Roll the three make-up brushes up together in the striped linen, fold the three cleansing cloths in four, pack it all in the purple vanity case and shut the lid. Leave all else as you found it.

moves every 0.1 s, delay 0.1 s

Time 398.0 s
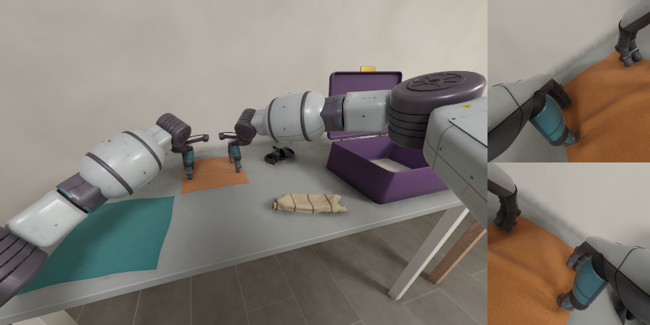C528 R495596432499600502471498596068t521511653i530599654m506599654e592516337 L445597416499600501529502404064t521486653i530401655m506401655e399570291 E484528

R501505500t501515499i500493499m500496499
Rt500501500i500502500m500501500 Lt501500500
Rt500501500i500500501m500499500
R500504502t500497501i500505501m500503501 Lt501499501
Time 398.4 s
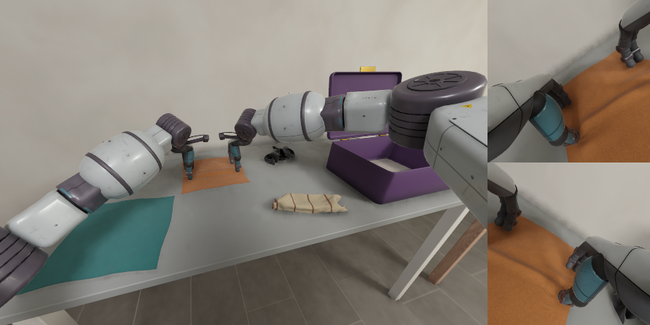C528 R495596431499600501471498596055t522519653i530594654m506596654e593516337 L445597416499600501529502404064t521485653i530401655m506401655e399570291 E484528

Rt500497500m500502500
hold
Lt501498500
R501505500500500500500
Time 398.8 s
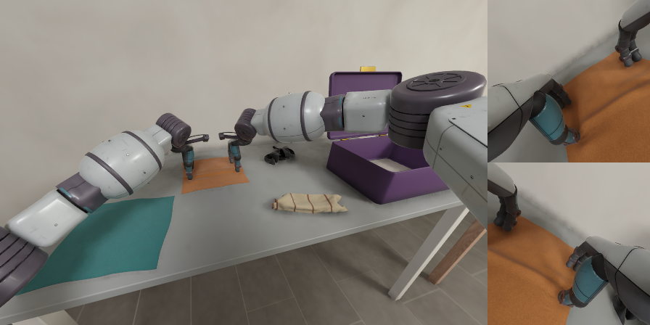C528 R495596432499600502471498596061t521518653i530599655m506599654e592516337 L445596416499600501529501404063t521485654i530401655m506401655e399570291 E484528

R501505501499500499500t500497500 L500504501500500499500
L500504501499500499500t501498500
R500505501499500499500 L500504502t501498500
R500505501499500499500t499497501 L501504501499500500500t501497500
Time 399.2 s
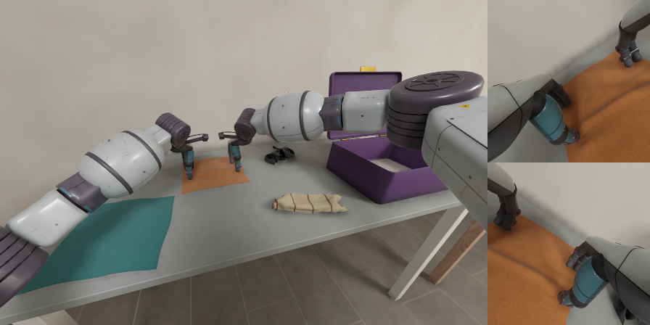C528 R495596432500600500471500596061t522517653i530599655m506599654e592516337 L445597416500600500529500404063t521484653i530401655m506401654e400570291 E484528

L501505501m500499500
R500505500499500500500
Lt500499500
Rt499500500
